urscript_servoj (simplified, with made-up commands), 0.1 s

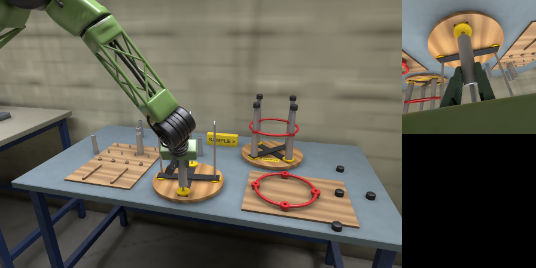R joints 16 52 95 54 46 -130, 935 -111 125, 20 55 -81, -94 34 0, 25. Torso joints 655. Base. Camera 739 -944 584, 28 88 -37, 95 -31 -2
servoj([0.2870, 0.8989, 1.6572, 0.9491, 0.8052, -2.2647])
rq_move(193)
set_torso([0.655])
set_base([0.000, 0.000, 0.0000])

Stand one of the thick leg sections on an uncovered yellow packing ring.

servoj([0.2867, 0.9201, 1.6599, 0.9690, 0.7891, -2.2924])
rq_move(255)
